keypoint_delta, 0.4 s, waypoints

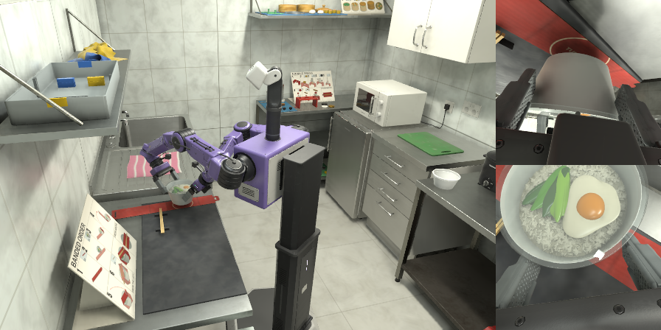R -263 897 1494, -56 77 31, 49 0 87, 94. L -372 898 1559, 55 76 -35, 54 0 84, 94. Base. Camera 986, 0 44 90, 100 -1 0

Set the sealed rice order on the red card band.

R510521493498498505502498503 L486520512501500494495500498 B500500499
